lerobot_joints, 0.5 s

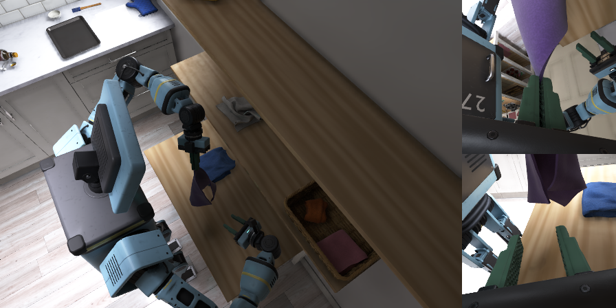R joints 53 65 -60 100 141 -76 -93, 342 -227 1029, -31 88 -36, 94 33 0, 40. L joints 126 26 -101 106 143 -62 106, 315 -24 1220, -31 -49 -81, 64 -74 20, 2. Torso joints 517. Base. Camera 158 -553 2236, 26 43 -87, 85 -53 -1
{"right_j1.pos": 53.5, "right_j2.pos": 65.1, "right_j3.pos": -60.0, "right_j4.pos": 99.9, "right_j5.pos": 140.9, "right_j6.pos": -76.1, "right_j7.pos": -92.9, "right_grip.pos": 37, "left_j1.pos": 125.9, "left_j2.pos": 25.9, "left_j3.pos": -101.1, "left_j4.pos": 105.9, "left_j5.pos": 143.3, "left_j6.pos": -61.9, "left_j7.pos": 105.7, "left_grip.pos": 2, "t1.pos": 517.2, "forward.pos": 0.0, "left.pos": 0.0, "turn_left.pos": 0.0}

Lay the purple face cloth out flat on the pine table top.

{"right_j1.pos": 53.7, "right_j2.pos": 56.9, "right_j3.pos": -60.9, "right_j4.pos": 91.7, "right_j5.pos": 142.3, "right_j6.pos": -84.2, "right_j7.pos": -96.7, "right_grip.pos": 34, "left_j1.pos": 121.5, "left_j2.pos": 22.9, "left_j3.pos": -97.3, "left_j4.pos": 99.7, "left_j5.pos": 144.0, "left_j6.pos": -71.7, "left_j7.pos": 94.9, "left_grip.pos": 0, "t1.pos": 516.7, "forward.pos": -0.1, "left.pos": 0.0, "turn_left.pos": 0.0}
